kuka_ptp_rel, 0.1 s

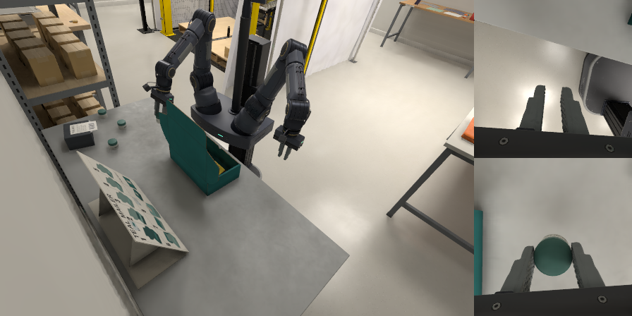R joints -75 30 -67 109 7 47 8, 438 -120 145, 26 -1 -96, -2 -100 0, 41. L joints -4 -1 -42 95 -17 73 -35, 295 493 181, 0 0 -100, 1 -100 0, 18. Torso joints 425. Base. Camera 1067 756 885, -61 -39 -69, -61 78 10

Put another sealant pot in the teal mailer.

R: PTP_REL {A1 -1.39, A2 1.57, A3 0.72, A4 -0.45, A5 0.88, A6 0.26, A7 2.58}
R: GRIP(38.6)
